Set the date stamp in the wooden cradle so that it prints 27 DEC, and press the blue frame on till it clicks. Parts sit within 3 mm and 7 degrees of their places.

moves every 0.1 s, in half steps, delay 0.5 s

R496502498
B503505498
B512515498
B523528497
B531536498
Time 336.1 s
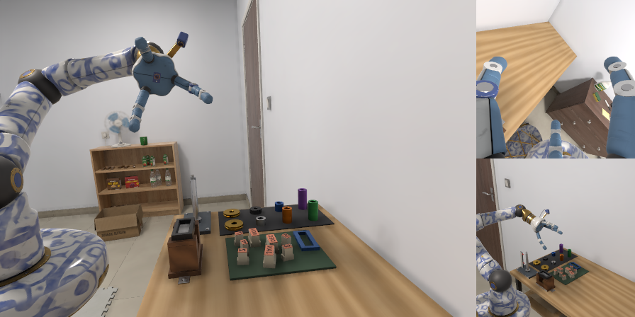C510 R464493362534543416412483456142t500418647i571541647m429541647e356478423

B532536500
B526528503
B517518502
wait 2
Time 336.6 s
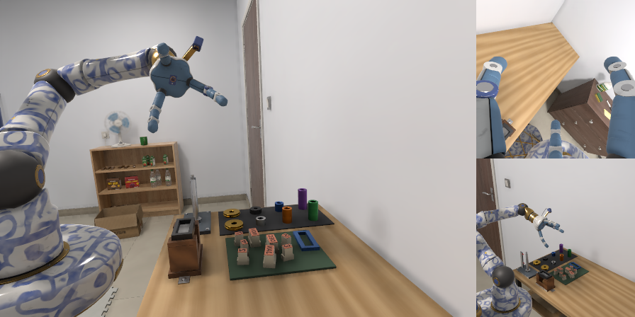C510 R473493372533543416412483457142t500418647i571541647m429541647e361478433

hold
hold
hold
hold
hold
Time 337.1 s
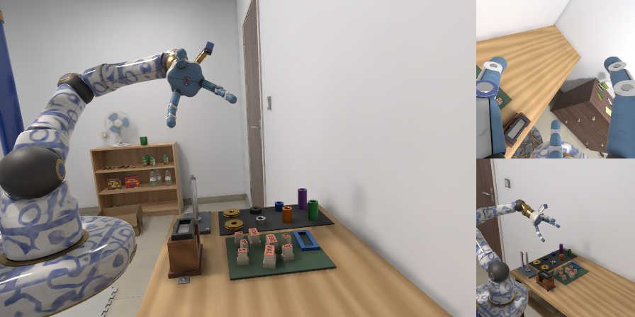C510 R476492383533542416411483457142t500418647i571541647m429541647e375478445

hold
R500500500t500507500i495497500m505497500
Rt500516504i484491504m516491504
Rt500528506i469482506m531482506
Rt500528504i470482504m530482504
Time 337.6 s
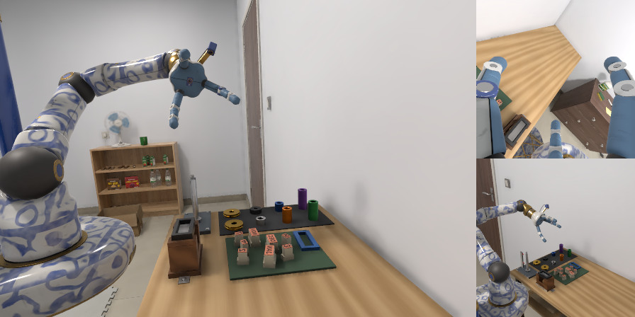C510 R477493382534542416412483456142t500418647i571541647m429541647e376478444

Rt500521501i470483500m530483500
Rt500513498i472484496m528484496
Rt500511497i475486496m525486496
Rt500512495i481489496m519489496
hold
hold
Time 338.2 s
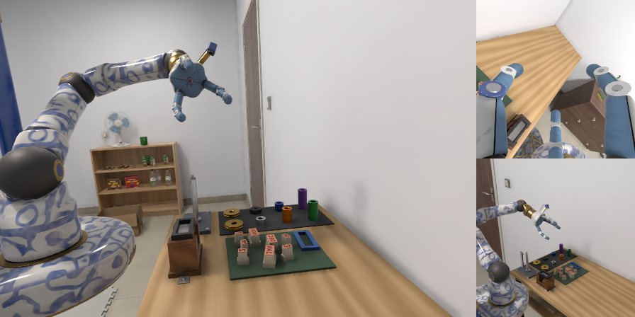C510 R477493383534542416412483456082t500448652i541524652m459524652e376478445

hold
hold
R500496498502498504500
R500492496503492508500
R503490492503486514500
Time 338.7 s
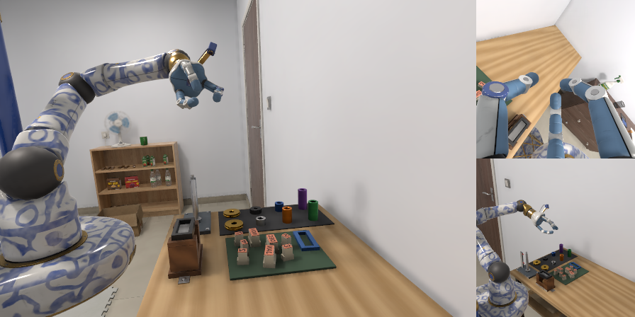C510 R477493383534542416412483456025t500466647i512507647m488507647e376478445

R505488490505480520500
R509486489506474527500
R511486483508468531500
R516490477507462537500
R522498472507458541500
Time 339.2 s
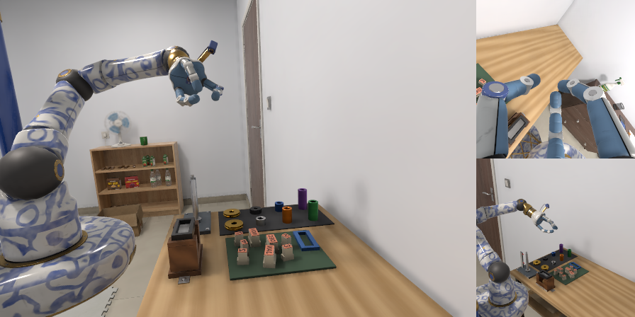C510 R477492382535545418415479451023t500466646i511506647m489506647e375474441

R528506468505452542500
R533518464505446544500
R539534465505440546500
R544550467505436546500
R550568472505432546500
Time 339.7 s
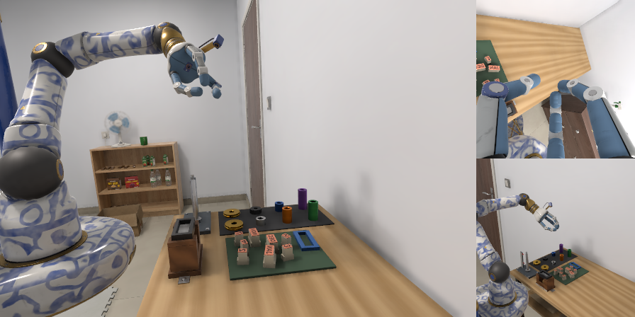C510 R481490378542562434444461427023t500466646i511506647m489506647e374457422

R550584476503430544500
R551602484503426544500
R547614493503426542500e596508391
R540622503505426538500e601522409
R531628512505430536500e600532427
